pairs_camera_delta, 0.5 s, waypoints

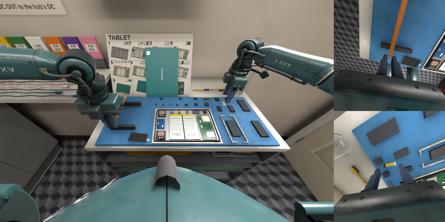R 289 -71 535, 1 69 72, -21 71 -67, 51. L -196 47 397, 0 70 71, 100 1 0, 12. Base. Head 0 46. Camera 388, 0 -70 -72

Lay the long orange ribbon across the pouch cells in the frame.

R: position x=+0 y=+0 z=+0 | L: position x=+92 y=-14 z=+9 rotation rx=-0.2 ry=+32.9 rz=+33.7 grip=-4 | base forward=+0 left=+0 turn_left=+0.0
